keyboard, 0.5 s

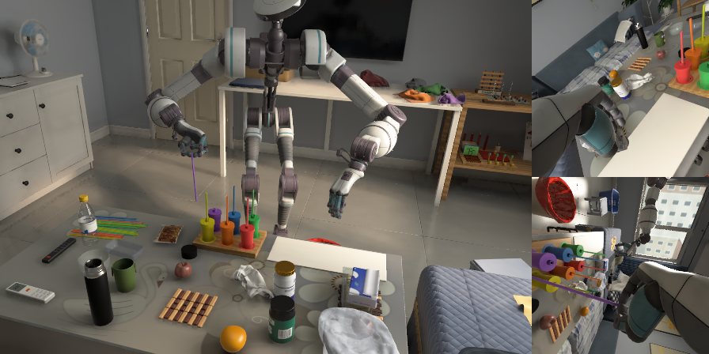R -278 602 1523, 0 44 -90, 100 -6 -4, 0, tips 25 48 133, 27 68 135, 9 55 83. L 298 747 1366, 0 100 0, 60 0 80, 21, tips 21 -37 153, 30 -79 155, 6 -79 155. Camera 967, 1 41 91, 100 -3 0

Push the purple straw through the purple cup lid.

R> d69 f3 w1 k2 q4 j2
